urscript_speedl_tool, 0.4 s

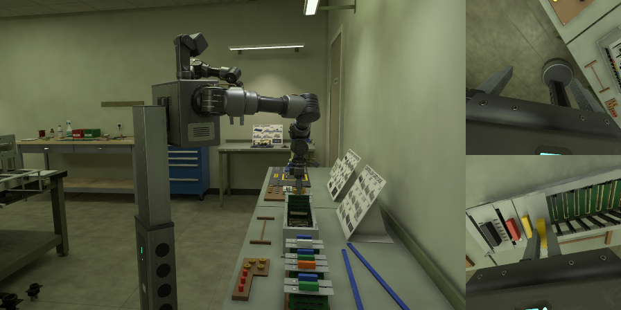R 307 429 1673, 0 100 0, -16 0 -99, 13. L 20 127 2140, 0 100 0, 49 0 -87, 110. Base. Camera 605, 0 15 99, 100 2 0

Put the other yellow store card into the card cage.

speedl(in_tool([0.000, 0.001, 0.085, 0.00, 0.00, 0.00]), a=5) # right
rq_move(255) # right
speedl(in_tool([0.000, 0.000, 0.000, 0.00, 0.00, 0.00]), a=5) # left
rq_move(0) # left
set_base([0.000, 0.000, 0.000])
